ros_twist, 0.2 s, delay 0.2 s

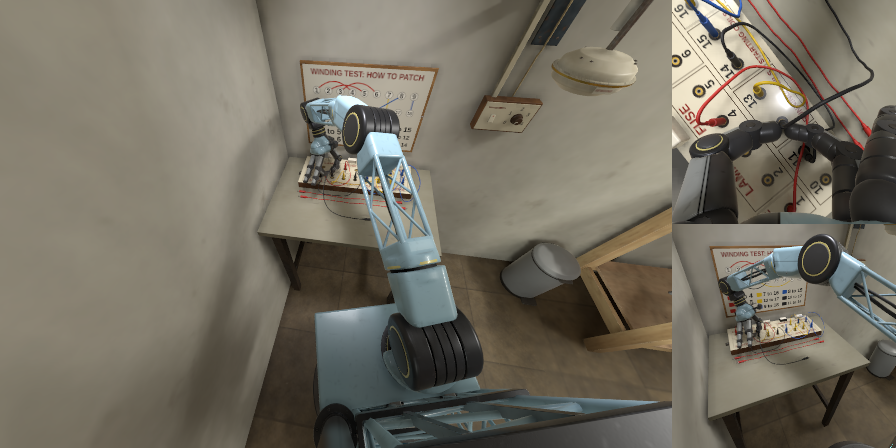R 838 122 62, -38 -22 -90, -57 82 4, 3, tips 0 -15 159, 30 121 160, 0 11 161, -30 126 155. Base. Camera 13 195 787, 58 -7 -81, -12 -99 0

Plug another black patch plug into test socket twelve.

twist: {linear: {x: 0.000, y: 0.003, z: -0.002}, angular: {x: 0.00, y: 0.00, z: 0.00}}
gripper: {position: 0.000}
thumb: {thumb_x: 0.000, thumb_y: 0.000, thumb_z: 0.000}
index: {index_x: 0.000, index_y: 0.000, index_z: 0.000}
middle: {middle_x: 0.000, middle_y: 0.000, middle_z: 0.000}
ring: {ring_x: 0.000, ring_y: 0.000, ring_z: 0.000}
cmd_vel: {linear: {x: 0.000, y: 0.000}, angular: {z: 0.00}}
